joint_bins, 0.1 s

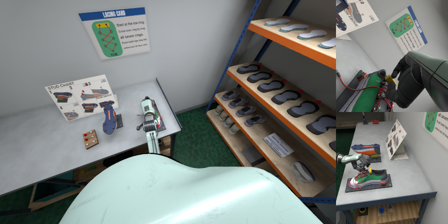R joints 16 -2 113 -6 -35 -13, 649 -172 137, 54 -40 -75, 81 -1 59, 3, tips 22 40 129, 24 72 131, 8 52 90, -13 49 80. Torso joints 712. Base. Camera 94 -35 822, 51 -28 -81, -48 -88 0

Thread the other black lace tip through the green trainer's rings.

119 132 128 105 112 139 6 128 128 128 128 128 128 128 128 128 128 128 128 128 128 128 128
